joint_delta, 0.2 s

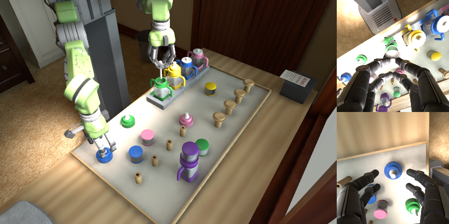R joints 32 -30 72 55 139 119 -63, 391 -388 83, 0 0 -100, -99 16 0, 61, tips 19 -38 147, 18 38 147, -18 38 147, -18 -38 147. L joints -38 -29 83 62 112 158 30, 372 -28 217, 0 0 -100, 49 87 0, 9, tips 18 12 146, 18 -13 146, -18 -6 146, -18 6 146. Torso joints 735. Base. Camera 883 -626 760, -43 54 -72, 78 62 0

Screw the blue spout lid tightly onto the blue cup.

R500499500501500500500501t500499500i500500500m500500500r500500500 L500502499497500500500491t500491496i500513495m500511495r500489495
